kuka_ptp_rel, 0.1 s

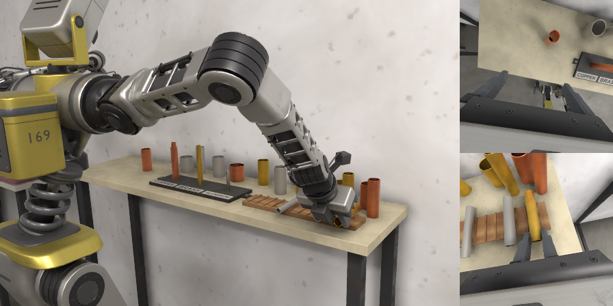R joints 35 109 -76 110 -109 6 -156, 362 -524 25, 67 -1 -74, -2 -100 0, 21. L joints 101 73 -84 120 -86 96 -134, 389 304 191, 18 0 -98, -2 -100 0, 110. Torso joints 414. Base. Camera -481 -879 393, 77 60 -22, 61 -79 -4

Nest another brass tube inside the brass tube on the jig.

R: PTP_REL {A1 -2.97, A2 1.20, A3 2.60, A4 0.47, A5 3.23, A6 -0.72, A7 -2.03}
R: GRIP(0.0)
